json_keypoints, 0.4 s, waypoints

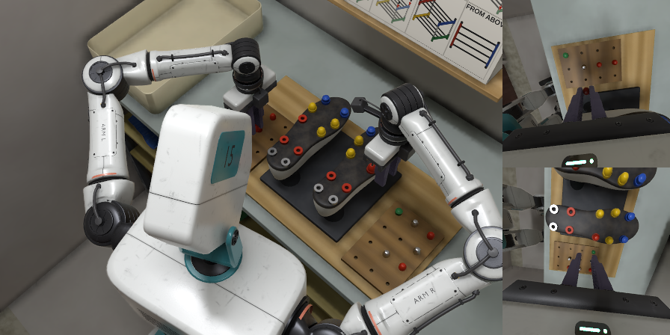R 463 -165 224, 1 0 -100, 97 -24 1, 25. L 483 189 146, 0 0 -100, 97 -24 0, 16. Base. Camera -190 -328 1344, 40 33 -85, 52 -85 -8
{"right": {"points": [461.5, -165.8, 343.8, 441.1, -159.9, 223.6, 484.8, -170.7, 224.0]}, "left": {"points": [483.2, 188.5, 265.7, 500.3, 184.2, 145.7, 465.5, 192.8, 145.7]}, "base": [0.0, 0.0, 0.000]}

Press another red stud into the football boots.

{"right": {"points": [390.2, -249.6, 321.4, 368.6, -244.2, 201.4, 412.3, -255.1, 201.5]}, "left": {"points": [504.1, 154.6, 329.0, 513.4, 152.5, 208.9, 494.0, 157.2, 209.0]}}
